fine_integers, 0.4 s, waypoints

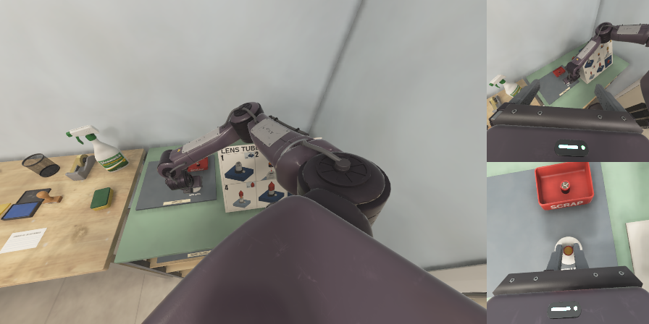R 548 -222 37, 32 -32 -89, -71 -71 0, 21. L 488 110 563, 12 -81 -57, -99 -9 -7, 110. Base. Head -50 51. Camera 106 -58 706, 40 -49 -77, -77 -64 0
54836,-22249,3708,26696,-11070,6461,2144,48792,10986,56341,17198,-16286,9718,11000,0,0,0,-8745,8818

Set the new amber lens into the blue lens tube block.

54807,-22319,4374,26694,-11067,6455,1179,48776,10985,56347,17199,-16295,9720,11000,-3,26,0,-8739,8813
